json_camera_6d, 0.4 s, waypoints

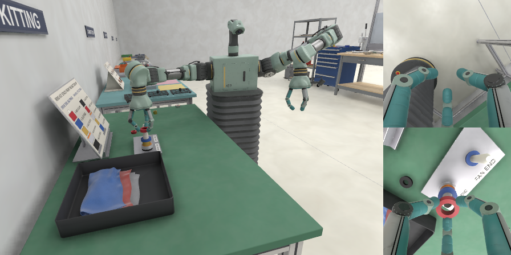R -209 0 1016, 5 93 36, 93 -17 32, 35, tips 0 -23 146, 22 13 147, -24 14 146. L 517 -97 1113, 6 98 20, 5 20 -98, 38, tips 0 27 146, 23 -13 146, -23 -13 146. Base. Camera 481, -5 -93 -37
{"right": {"position": [-0.209, 0.000, 1.016], "rotation": [-0.363, -0.323, 0.874, 0.931, -0.172, 0.323], "gripper": 0.035, "thumb": [0.000, -0.023, 0.146], "index": [0.022, 0.013, 0.147], "middle": [-0.024, 0.014, 0.146]}, "left": {"position": [0.517, -0.097, 1.113], "rotation": [0.997, -0.070, 0.039, 0.052, 0.198, -0.979], "gripper": 0.038, "thumb": [0.000, 0.027, 0.146], "index": [0.023, -0.013, 0.146], "middle": [-0.023, -0.013, 0.146]}, "base": [0.000, 0.000, 0.000]}

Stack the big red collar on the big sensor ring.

{"right": {"position": [-0.209, 0.009, 1.019], "rotation": [-0.372, -0.324, 0.870, 0.927, -0.182, 0.328], "gripper": 0.021, "thumb": [0.000, -0.015, 0.143], "index": [0.010, 0.007, 0.143], "middle": [-0.013, 0.008, 0.142]}, "left": {"position": [0.517, -0.097, 1.113], "rotation": [0.997, -0.070, 0.039, 0.052, 0.188, -0.981], "gripper": 0.038, "thumb": [0.000, 0.028, 0.146], "index": [0.023, -0.013, 0.146], "middle": [-0.024, -0.013, 0.146]}, "base": [-0.001, -0.001, 0.000]}
